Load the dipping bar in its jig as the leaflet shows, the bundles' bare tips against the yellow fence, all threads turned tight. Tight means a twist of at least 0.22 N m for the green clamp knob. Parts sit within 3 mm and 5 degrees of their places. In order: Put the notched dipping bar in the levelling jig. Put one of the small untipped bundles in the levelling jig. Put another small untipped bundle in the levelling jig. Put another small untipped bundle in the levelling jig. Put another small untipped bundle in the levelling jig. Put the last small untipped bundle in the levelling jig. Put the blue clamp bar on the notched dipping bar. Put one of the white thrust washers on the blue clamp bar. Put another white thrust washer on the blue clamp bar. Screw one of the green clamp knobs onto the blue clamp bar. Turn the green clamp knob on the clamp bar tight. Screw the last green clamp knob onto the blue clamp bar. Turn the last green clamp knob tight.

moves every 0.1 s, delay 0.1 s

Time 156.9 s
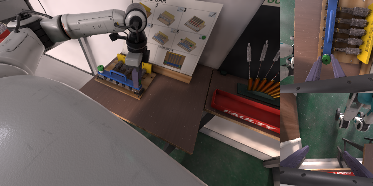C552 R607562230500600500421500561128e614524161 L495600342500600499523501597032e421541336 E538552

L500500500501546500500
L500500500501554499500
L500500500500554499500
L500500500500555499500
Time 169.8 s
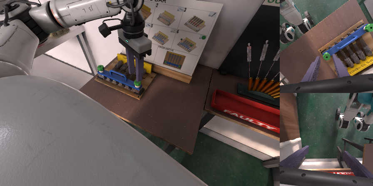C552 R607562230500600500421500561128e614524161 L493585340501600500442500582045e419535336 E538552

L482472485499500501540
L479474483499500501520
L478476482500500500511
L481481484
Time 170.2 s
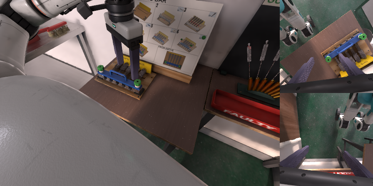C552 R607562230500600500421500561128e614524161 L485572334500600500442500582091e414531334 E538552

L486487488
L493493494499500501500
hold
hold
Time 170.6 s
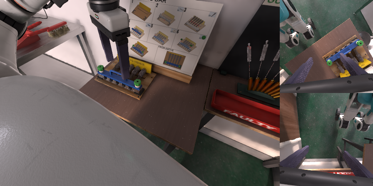C552 R607562230500600500421500561128e614524161 L479566329501600500442500582100e410530332 E538552

hold
hold
hold
hold
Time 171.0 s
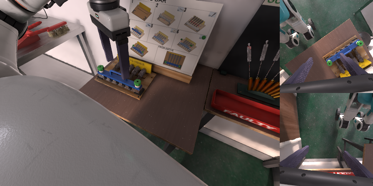C552 R607562230500600500421500561128e614524161 L479566329500600500442500582100e410529332 E538552

hold
hold
hold
hold
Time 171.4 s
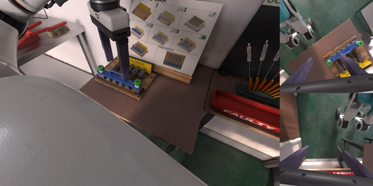C552 R607562230500600500421500561128e614524161 L479566329500600500442500582100e410529332 E538552

hold
hold
hold
hold
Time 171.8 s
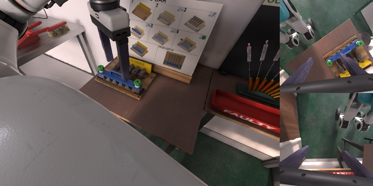C552 R607562230500600500421500561128e614524161 L479566329500600500442500582100e410529332 E538552

done
